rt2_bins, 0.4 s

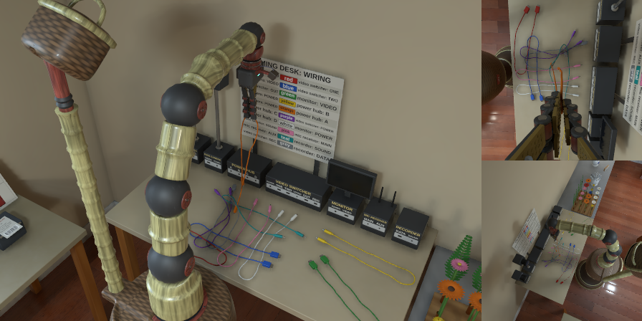R 590 70 1373, 0 0 -100, 100 7 0, 3. Base. Camera -595 -626 2271, 66 41 -63, 52 -85 -1

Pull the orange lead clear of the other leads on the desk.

0 128 127 127 128 128 128 255 128 128 128
